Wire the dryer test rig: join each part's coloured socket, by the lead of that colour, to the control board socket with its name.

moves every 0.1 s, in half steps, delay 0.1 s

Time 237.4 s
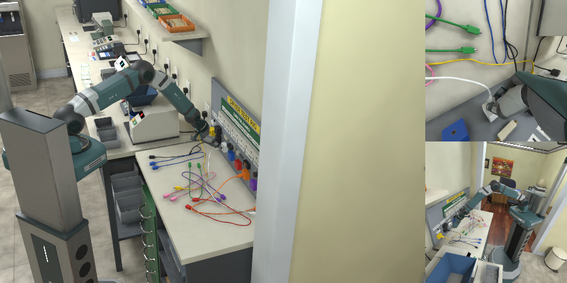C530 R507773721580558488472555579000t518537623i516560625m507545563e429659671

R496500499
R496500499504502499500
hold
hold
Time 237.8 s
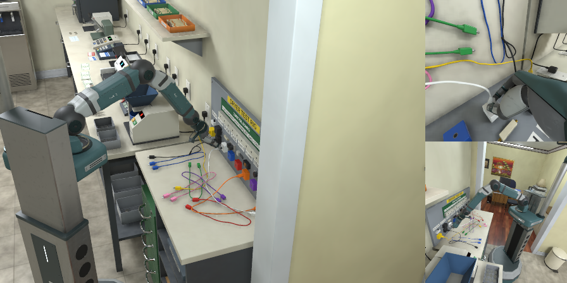C530 R506773721580558487475553581000t516537623i516560625m507545563e429658671

R498500500500500500500t503521491i504478491
Rt501507498i501492498
Rt500499500i500501500
Rt500497500i500503500
Rt500496500i500505500
Rt500493500i500506500m500498503
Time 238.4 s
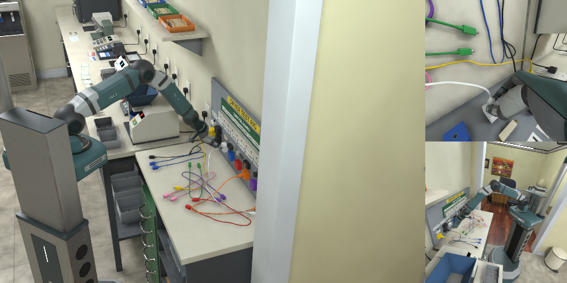C530 R506773721580558488474553581006t516533624i516563625m507545563e429658671

Rt499494500i500503500m500498505
Rm499499509
R498498498m499500506
R486490498500498500500m500500502
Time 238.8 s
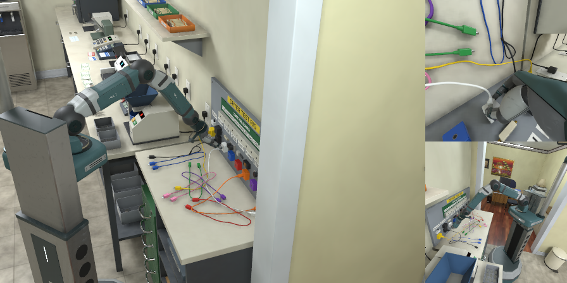C530 R506773721580558488474553581012t516528624i516566625m506543571e429658671

R473480496m500500502
R468472476504504499500m500500502
R476472451508510499500
R499480425510520500500m500501502
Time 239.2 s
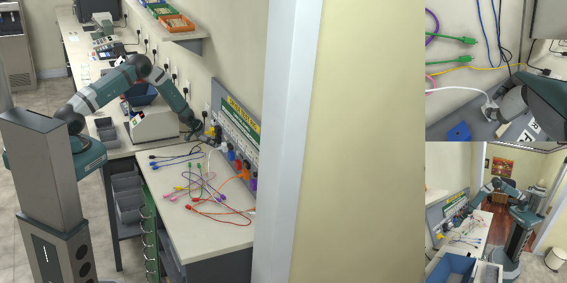C530 R500768716580558487477550583012t515527624i516566625m506543573e426650668

R522492406512528500500
R533498396514532498500
R535498394516532498500
R535498394516532498500
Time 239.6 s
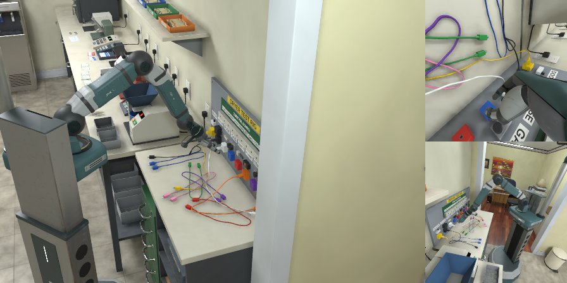C530 R504767698577559478494543590013t515527624i516566625m506544574e429646662

R537500393514532498500
R537500393514532496500
R534500392516532496500
R535498394516532496500
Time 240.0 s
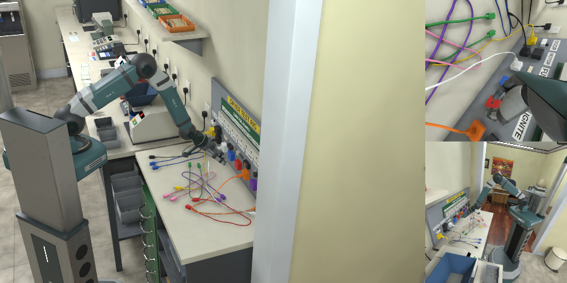C530 R511767675572561466517532593013t515527624i516566625m506544574e433645651

R535500394516532496500
R534502392515532494500
R534506392513532494500
R535512394513530494500
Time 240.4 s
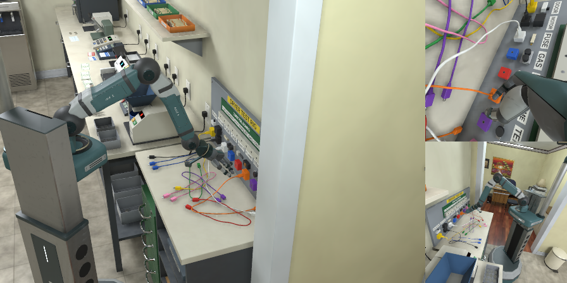C530 R519768650564563456542519589013t515527624i516566625m506544574e439646638

R535518394515530492500
R533524394515530492500
R533530398515528492500
R535536408513526492500
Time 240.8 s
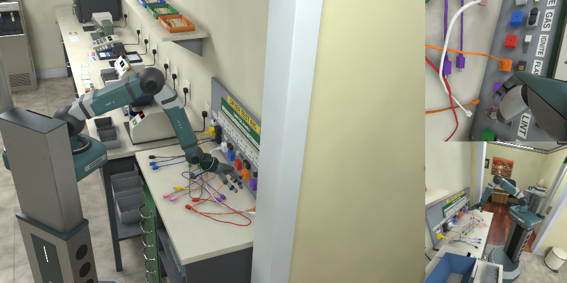C530 R526773628557565450562507578013t515527624i516566625m506544574e444653627

R537540424511520492500
R536542458505512495500
R535540491
R527532506500500498500
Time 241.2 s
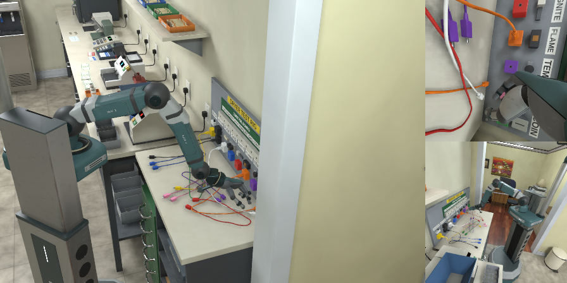C530 R534781618554566448569500572013t515527624i516566625m506544574e448665622

R517520508
R509510505
R505504503
R503502504500500500500
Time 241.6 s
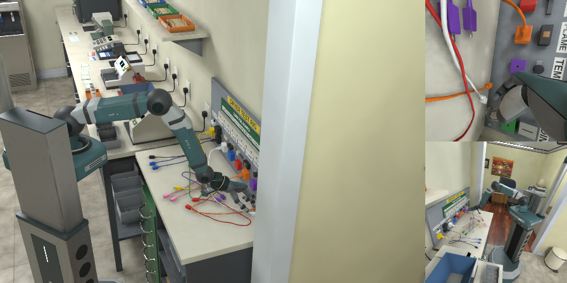C530 R537784618555566448569500572013t515527624i516566625m506544574e449669622

hold
hold
hold
R510510500t500499500i500501500
R521520503
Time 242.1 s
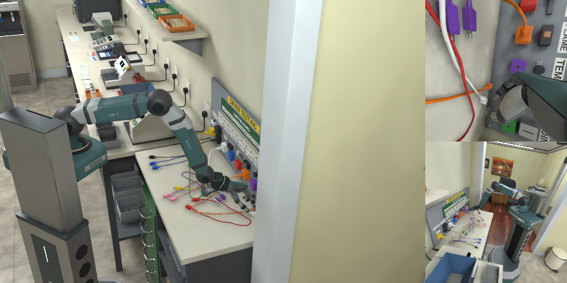C530 R537785619555566448569500572013t515527624i516566625m506544574e450670623

R521528503
R514528502
R506524501
R502518502
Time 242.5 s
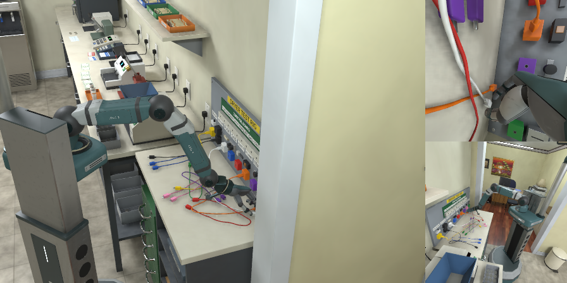C530 R541790619555566448569500572014t515527624i516567625m506544574e451677623

R498512502
Ri500501500
hold
Ri500502501
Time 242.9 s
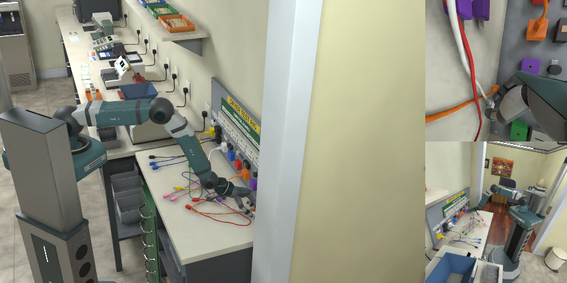C530 R541791619555565448569499572013t515527624i515566625m506544574e451678623

R498508498t500503501i500498501
Ri501497501
Rt500504500i501495500
Rt500505500i501493500
Rt500505500i501493500
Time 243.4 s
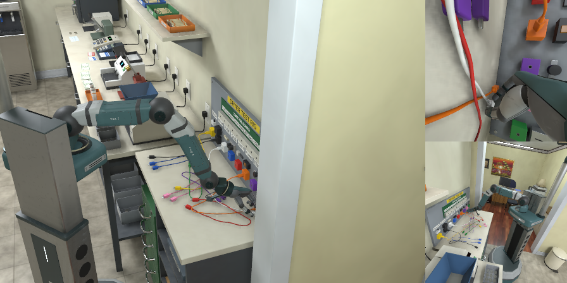C530 R541791619555565448569499572010t515530625i515565626m506544574e451678623

Rt500505500i501492499
Rt500505500i502490499
Rt500504499i502490498
Rt501513495i503481493m500500498
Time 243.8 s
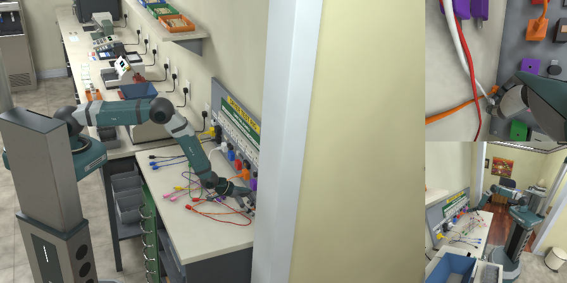C530 R541791619555565448569499572004t515534625i515562627m506544574e451678623

Rt502522491i505474489m500500497
R496510499t502525489i505472487m500500497
Ri505473488m500500497
Rm500500497
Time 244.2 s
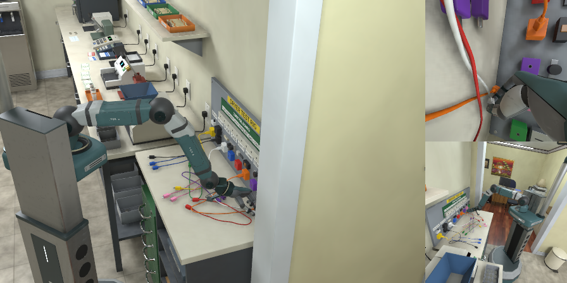C530 R541791619555565448569499572001t516536624i516559626m506544571e451678623

Rm500500497
Rm500500497
R493508497
R483498494m500500497
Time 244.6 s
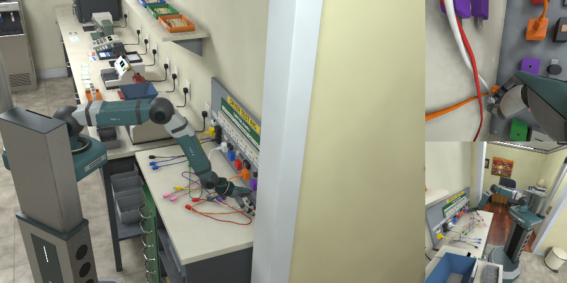C530 R541791619555565448569499572000t516537623i516560626m507544567e451677623

R470486488
R455462484
R447438484498502500500t502520492i504475489m500500497
R449420496494498503500t501517494i503478491
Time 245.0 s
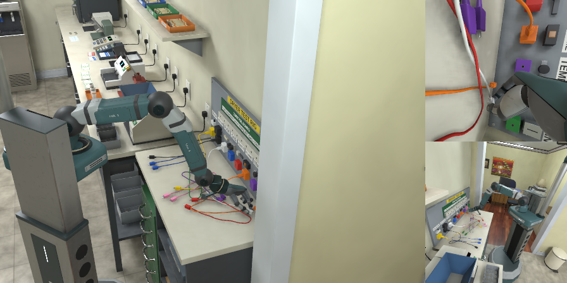C530 R533784617554565447570500572000t516537624i516560626m507544565e449666622

R461404510491492505500t502519493i504476490m500501498
R471398521489488506500t502522491i505474488
R476394526489488506500t502524490i505473488
R476396528489486506500
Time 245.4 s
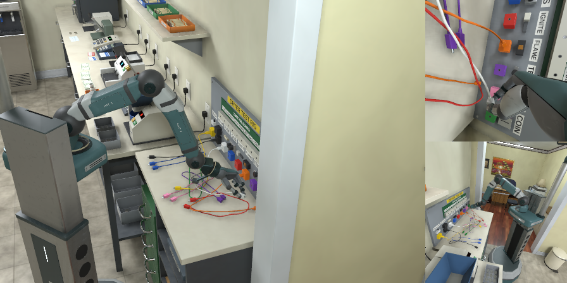C530 R525763621556563447564508576001t517536624i516559626m507545563e440645624

R476400532489486506500
R473416551489482506500
R471438573489478506500
R467462590489474506500t501520492i504476490
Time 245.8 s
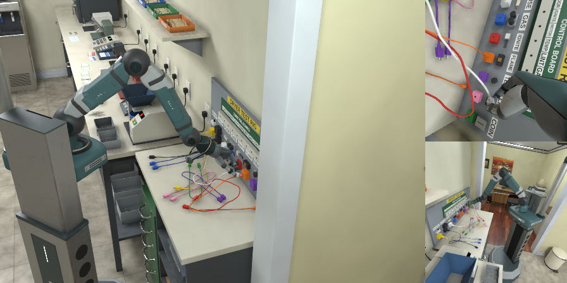C530 R520745632561561449553517583001t517536624i516559626m507545563e429630628

R466480600488472504500t501522491i504474489
R465488602490472503500t501521492i505476490
R465488604490472503500t501522491i505474489
R463490607490472503500t501520492i505476490
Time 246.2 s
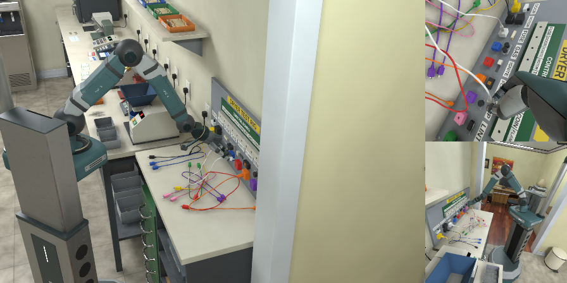C530 R513741653569559458534525591001t517536624i515559626m507545563e423626636

R463490607490472501500t501517493i504479491
R465490604490472501500t500516494i503481492
R465488604490470501500t500517493i504479491
R463488607490470501500t500516495i503482493
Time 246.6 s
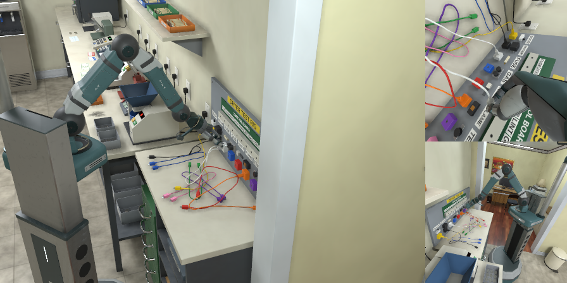C530 R507739672575557467517531593002t517536624i516559626m507545563e420625643

R463488607490472501500t499510497i502487496
R465488606490472501500
R463488607490472500500t500514495i503484494
R463490605492472499500t500512496i502485495
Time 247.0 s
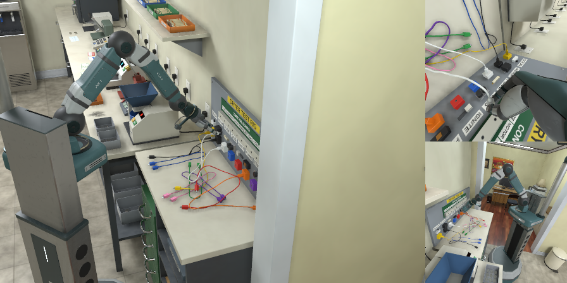C530 R499736698581555481494540592002t516535624i516559626m507545563e414624652

R463490603492474499500t501515495i503483494
R468490596492476499500t501513496i503485495
R472490585492478499500t500511497i502487496
R488496567494484499500t500513496i502484494
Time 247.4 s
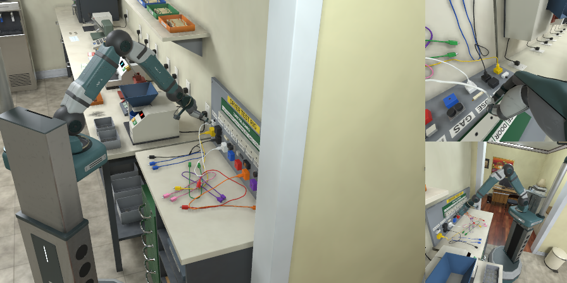C530 R492734718584554493478546586002t516535624i516559626m507545563e411626659

R505498550498490498500t500511496i502486495
R515502532500496500500t500512496i502485495
R517504516t500511496i502487495
R511502506
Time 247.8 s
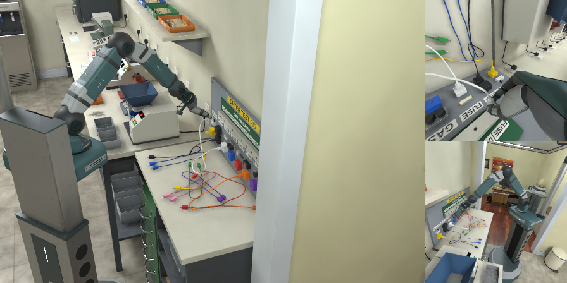C530 R495735725584554495475547585002t516535624i516559626m507545563e412629663

R505500503
R502498502500500500500t500511497i502487496
hold
hold
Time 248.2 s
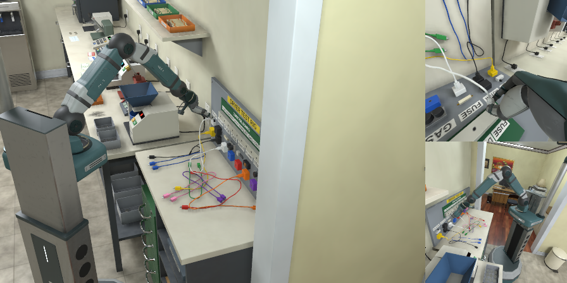C530 R496735726584554495475547585002t516535624i516559626m507545563e413630663

hold
R506502501
R512502502
R517502506
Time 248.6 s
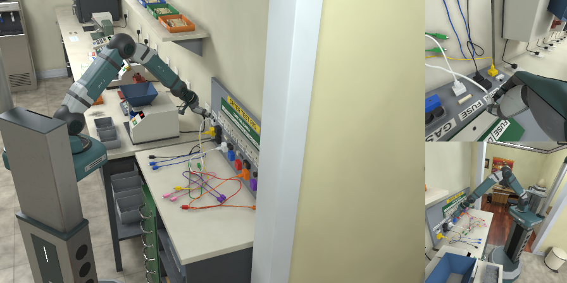C530 R497735726584553495475547585002t516535624i516559626m507545563e413630663

R519502507498500500500
R519502507
R515500506
R510500502
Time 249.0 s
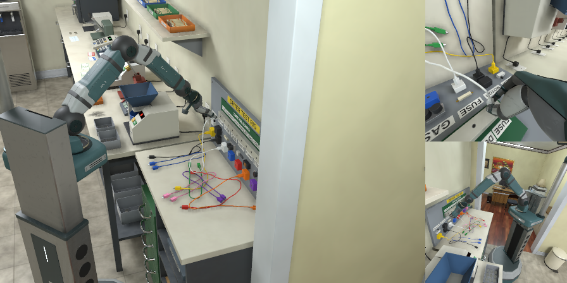C530 R501735728584554494475548584002t516535624i516559626m507545563e415633664

R507500503
R507500503
R507498503498498500500
R509498503
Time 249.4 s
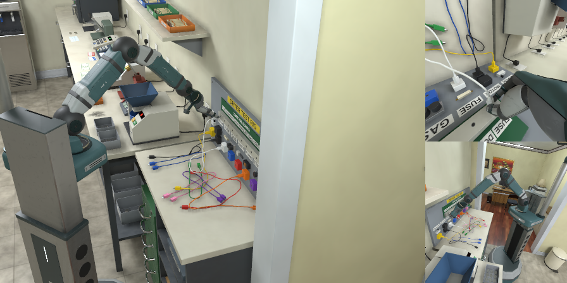C530 R502735728584553494475549584002t516535624i516559626m507545563e416634664

R509496503498498498500
Rt500514495i502485494
Rt500516494i503482493
R504500501500500500500t501519493i504480492
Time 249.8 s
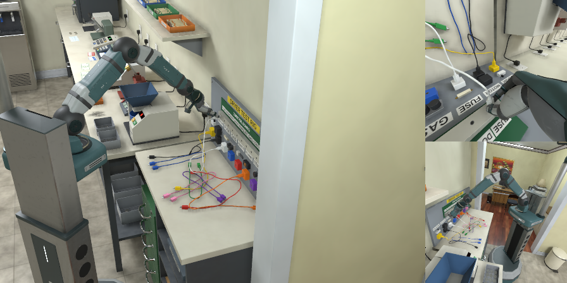C530 R502735728585553494474550583002t516535624i516559626m507545563e416634665

Rt501521492i504478491
R504498501t502527488i505472487
R507498503498498500500t502529487i503470485
R509498505496498501500
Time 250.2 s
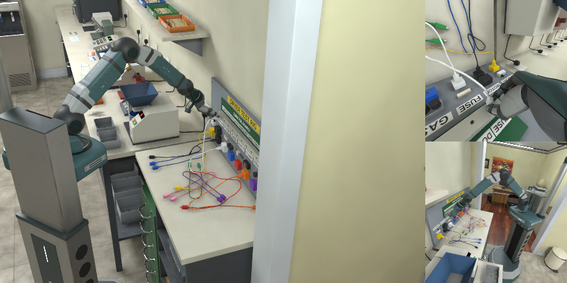C530 R503735728585553494474550582001t516536624i517558626m507545563e416634665

R515496506496498501500
R519496505496496499500
R521498505494496499500
R519496505494496499500
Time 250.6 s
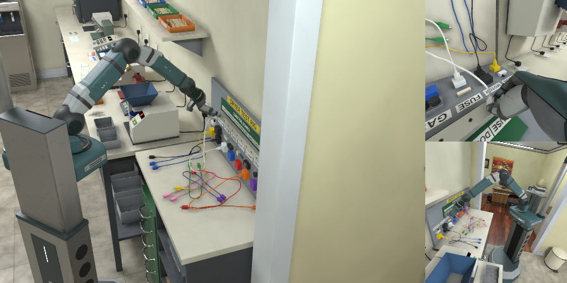C530 R504734729584553494471553579000t517536624i516558626m507545563e417635665

R519496505
hold
R521498503i505469484
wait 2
R510498500506504497500
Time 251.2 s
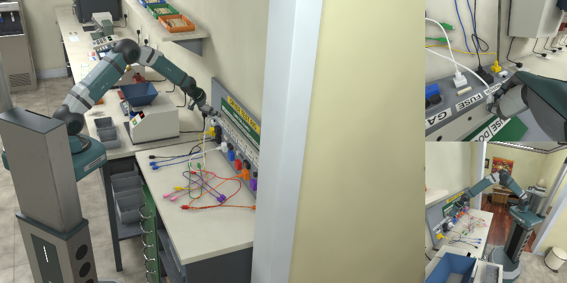C530 R504734729584554494470555578000t518537623i517559626m507545563e418636665

R504500499512508498500
R500500498512508498500
R496500499508506499500
hold
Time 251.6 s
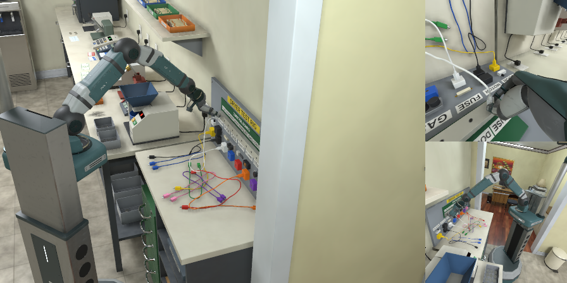C530 R504734729584553494474550583001t516536624i517559626m507545563e417635665

Rt503525489i504472487
Rt503518493i503479491m500500499
Rt502512496i502485494
hold
Rt503516494i503482493
Rt502510497i501488496
R498500498t500503499i500496499
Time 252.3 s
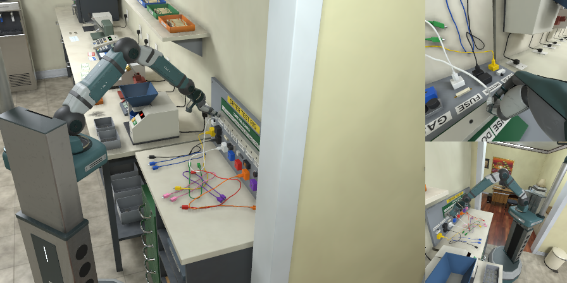C530 R504734729584553494475549583002t516535624i516559626m507545562e417635665

Rt500499500i500501500
Rt500497500i500503500
Rt500495500i500505500
Rt500493500i499506499m500498504
